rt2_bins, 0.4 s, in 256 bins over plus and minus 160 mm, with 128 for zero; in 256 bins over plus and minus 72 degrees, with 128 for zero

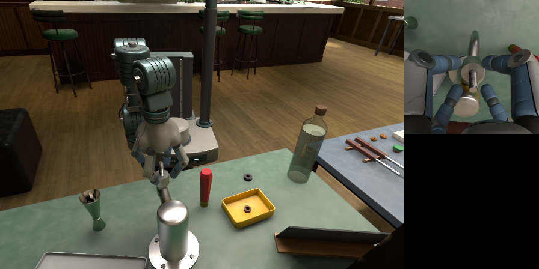R 490 -63 1120, 0 1 -100, 41 91 0, 51, tips 0 -35 157, 35 0 157, 0 35 157, -35 0 157. Base. Camera 987 -54 1556, -82 16 -55, 17 98 4

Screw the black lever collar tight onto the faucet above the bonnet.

0 127 129 144 128 128 128 175 128 128 128 128 128 128 128 128 128 128 128 128 128 128 128
